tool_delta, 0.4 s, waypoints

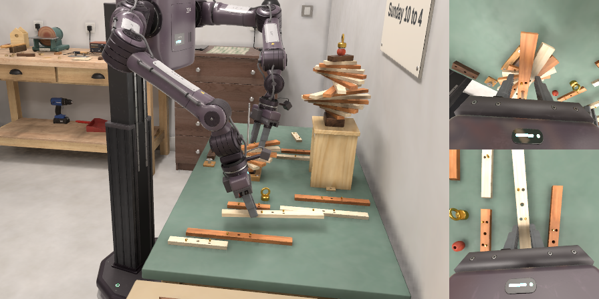R 89 580 1109, 37 93 0, 0 0 -100, 23. L 125 517 1485, -23 97 -12, 47 0 -88, 44. Base. Camera 627, 1 34 94, 100 -2 0

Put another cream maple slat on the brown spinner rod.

R506479479503500494478 L504487476501503503500 B500500500
